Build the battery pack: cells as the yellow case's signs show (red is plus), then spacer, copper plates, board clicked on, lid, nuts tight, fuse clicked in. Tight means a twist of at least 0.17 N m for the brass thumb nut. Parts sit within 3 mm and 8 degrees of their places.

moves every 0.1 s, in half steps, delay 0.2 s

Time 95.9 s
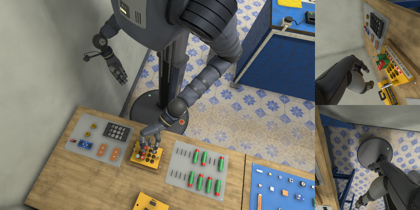C564 R449694380561537430479593531096t515488623i521606624m504606625r487607622l472604602e473629467 L493680282495558419599495490015t515474624i515432625m506456571r491459564l479461559e574630371

L610496471550490472500m500500502
L612500470550492472500m500500502r500501501
L614504470550496476500e571448395
L614508470553500482500e565438394
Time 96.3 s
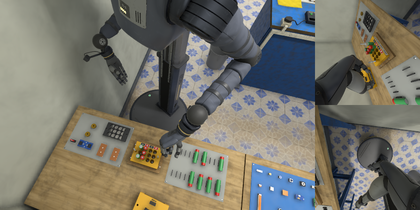C564 R449694380562537430479593531096t515488623i521606624m504606625r487607622l472604602e473629467 L517680277513581443597479493015t515474624i515432625m506457573r490459566l479461560e588623356

L614512470555504488500e552436398
L614516468555506491500e535444406
L612524468557506497500e516460411
L608530469556504504500e497480411
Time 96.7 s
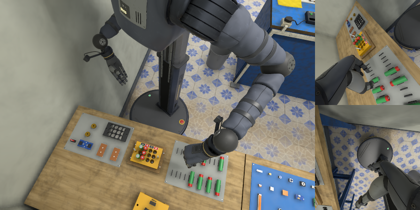C564 R449694380561537430479593531096t515488623i521606624m504606625r487607622l472604602e473629467 L542683272522595478594474480015t515474624i515432625m506457574r490460566l479461560e599610335

L596536471552502508500
L577542477547500509500
L566546481542500508500
L550550486536498507500
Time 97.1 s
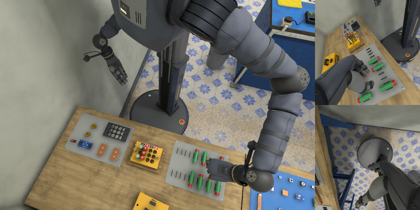C564 R449694380561537430479593531096t515488623i521606624m504606625r487607622l472604602e473629467 L562691267517597515595488470015t515474624i515432625m506457574r490460566l479461560e595609317

L533556490530498507500
L515548495521498504500
L504526497
L502510500
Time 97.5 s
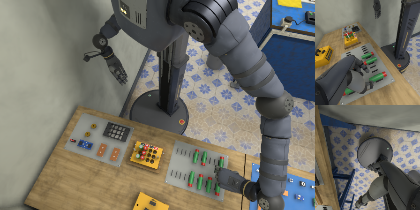C564 R449694380561537430479593531096t515488623i521606624m504606625r487607622l472604602e473629467 L569701265511592537595501470015t515474624i515432625m506457574r490460566l479461560e582617302

hold
hold
hold
hold
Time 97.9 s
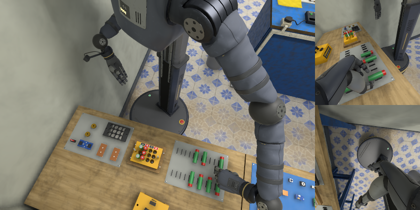C564 R449694380561537430479593531096t515488623i521606624m504606625r487607622l472604602e473629467 L570702265512592537595500470015t515474624i515432625m506457574r490460566l479461560e580617301

L500514500500498500500t500495500i500505500
L500526502500496500500
L500524502t500495500i500505500
L500514498t500495500i500505500
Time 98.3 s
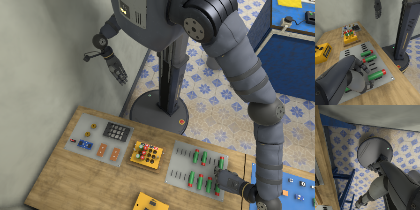C564 R449694380561537430479593531096t515488623i521606624m504606625r487607622l472604602e473629467 L570705266511592537596500471009t515470624i515436625m506457574r490460566l479461560e578619300

L500506498t500496500i500505500
Lt500499499i500502499
Lt500492497i501509497m500500499r500500499l500500499
L500500500t501485495i503515495m500500497r500500497l501500497
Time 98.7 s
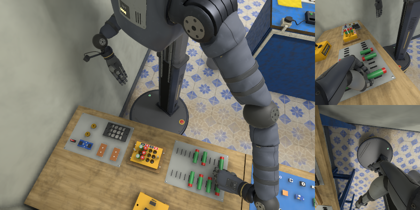C564 R449694380561537430479593531096t515488623i521606624m504606625r487607622l472604602e473629467 L570707265511592537596500472006t515468625i515438626m506457574r490460566l479461560e577620299

L500482500496500501500t501489497i502511497
L498460502490500502500t500492498i501508497m500500497r500500497l501499497
L487446509482498503500t500491498i501509497m500500497r500500497
L474440513472498505500t501492498m500500497r500500497l500500498
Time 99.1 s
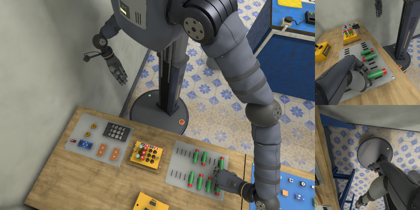C564 R449694380561537430479593531096t515488623i521606624m504606625r487607622l472604602e473629467 L569703265511593534596500471005t515467624i516439625m506456571r490460563l479460556e582617303

L465438517469496508500t501490497i501510497m500500497r500500497l500500498
L447438520463496509500t502487496i502512496m500500497l500500498
L426440526455496511500t502485495i502514495m500500497r500499498l500499498
L409444534449496512500t502483494i503517494m500500497r500499498l500499498
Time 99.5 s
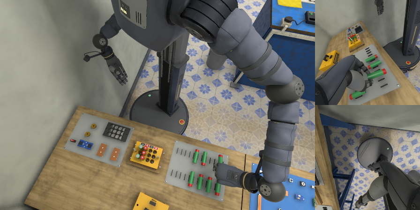C564 R449694380561537430479593531096t515488623i521606624m504606625r487607622l472604602e473629467 L562691268506599512597498474004t515467624i515439625m507456567r490460559l479460554e596609320

L399452538445496512500t502481493i503519493m500500497
L393460539445496511500m500499498r499499499l500499499
L389466538445496512500l500499499
L387474536445496512500m500499499r500499499
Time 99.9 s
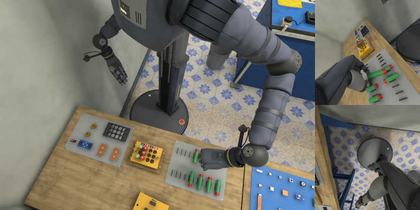C564 R449694380561537430479593531096t515488623i521606624m504606625r487607622l472604602e473629467 L542681274499597474598496479004t515466624i515439625m507456563r490459557l478459552e599610344

L387480536445496512500
L385484536443496513500
L385488536443496513500r499498499e426538594
L385494536445496511500e425532577
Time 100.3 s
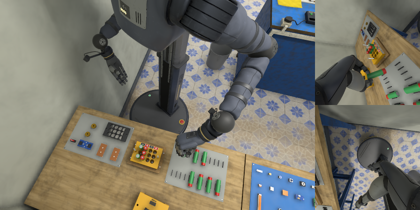C564 R449694380561537430479593531096t515488623i521606624m504606625r487607622l472604602e473629467 L517675280492578438599497484004t515466624i515439625m507455563r490458556l478458551e588619367

L387502536445496511500e427528563
L404510529453498511500e444524537
L429518522463498509500e469520506
L460520512478500504500t502483494i503518493
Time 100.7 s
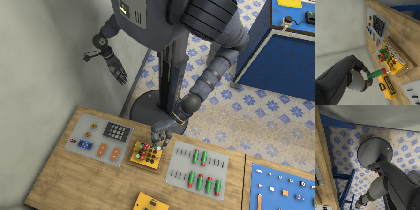C564 R448694380561537430479593531096t515488623i521606624m504606625r487607622l472604602e473629467 L494674286490548413599499488004t515466624i515439625m507455563r490457556l478458551e573625381

L487514505t501489497i502513496
L500506498498500500500t501491498i502511497
Lt501493498i501508498
hold
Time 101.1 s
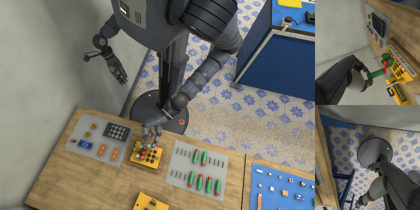C564 R449694380561537430479593531096t515488623i521606624m504606625r487607622l472604602e473629467 L489677287489539408599500488005t515467624i516439625m507455562r490457556l478458551e571627379

Lt501491497
hold
L500504502504500501500
L498510502509500502500
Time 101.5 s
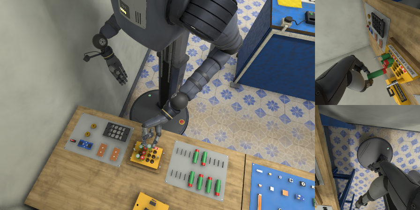C564 R449694380561537430479593531096t515488623i521606624m504606625r487607622l472604602e473629467 L489677287489539408599500488005t515467624i515439626m507455562r490457556l478458551e571627379

L498520502509500502500
L500534500
L500538500
L500536500
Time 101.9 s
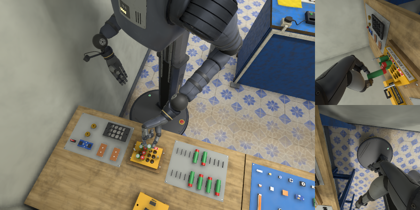C564 R449694380561537430479593531096t515488623i521606624m504606625r487607622l472604602e473629467 L489681288489543410599502488005t515467624i515439626m507455562r490457556l478458551e571628377

L500528500
L500522502
L500514500
hold
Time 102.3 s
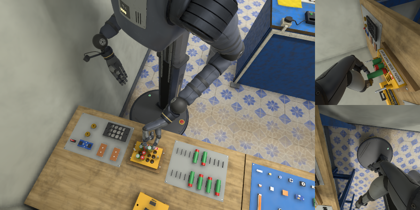C564 R449694380561537430479593531096t515488623i521606624m504606625r487607622l472604602e473629467 L489688288489543410599502488005t515467624i515439626m507455562r490457556l478458551e572630373

L500500500
hold
hold
L500508500
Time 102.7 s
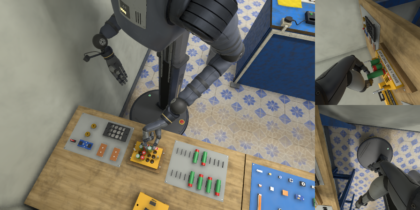C564 R449694380561537430479593531096t515488623i521606624m504606625r487607622l472604602e473629467 L489688288489543410599502488005t515467624i515439626m507455562r490457556l478458551e573630372

L500518500
L500518500
hold
hold
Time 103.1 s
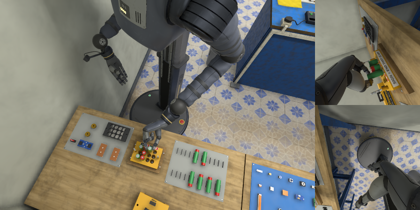C564 R449694380561537430479593531096t515488623i521606624m504606625r487607622l472604602e473629467 L489691288489543410599502488005t515467624i515439626m507455562r490457556l478458551e573631371

hold
L500500500t500495499i501506498
Lt500499500i500501500
L500502500t500501500i500499500
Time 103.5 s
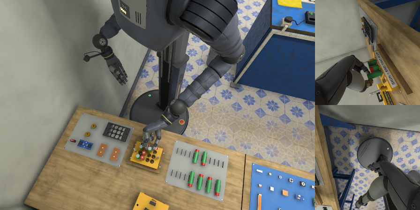C564 R449694380561537430479593531096t515488623i521606624m504606625r487607622l472604602e473629467 L489691288489543410599502488006t515468624i515439625m507455562r490457556l478458551e573631371

Lt500502500i500497500
Lt500503500i500497500
Lt500504500i499495500m500500501r500501501l500500501
Lm500501505r500502504l501502503
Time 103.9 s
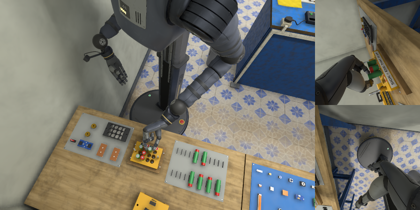C564 R449694380561537430479593531096t515488623i521606624m504606625r487607622l472604602e473629467 L489691288489543410599502488010t515470624i515436626m507455562r490457556l478458551e573631370

Lt500502500i500498500m500501504r500501503l501503504
Lm500501507r500501506l500501504
Lt500501500m500500504l500500503
L500492500m499499504r500500502l500500503
